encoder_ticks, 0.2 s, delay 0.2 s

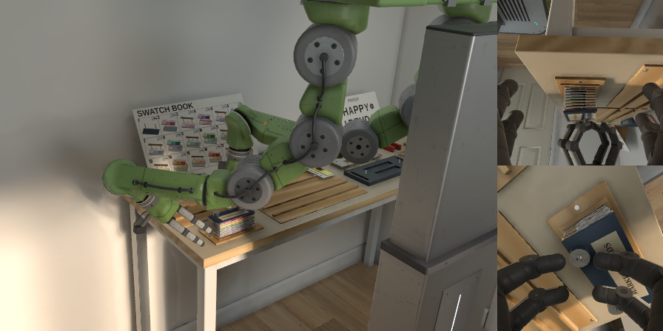R joints -43 14 26 60 141 119 32, 443 150 54, 3 6 -100, -87 49 0, 24, tips 18 -20 130, 18 20 131, -18 19 130, -18 -19 131. L joints 42 1 34 56 144 163 -104, 409 311 59, 2 -71 -70, 100 3 0, 126, tips 18 72 147, 18 -72 147, -18 -71 147, -18 71 147. Torso joints 773. Base. Camera -591 863 711, 74 -55 -39, -58 -82 4
1557,2212,2344,2727,3649,3402,2416,24,18,-20,130,18,20,131,-18,19,130,-18,-19,131,2527,2056,2438,2682,3689,3905,867,126,18,72,147,18,-72,147,-18,-71,147,-18,71,147,773,0,0,2048

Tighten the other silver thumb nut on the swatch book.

1557,2202,2363,2706,3670,3397,2146,24,18,-21,130,18,20,131,-18,20,130,-18,-20,130,2527,2056,2438,2682,3689,3905,867,126,18,72,147,18,-72,147,-18,-71,147,-18,71,147,773,0,0,2048
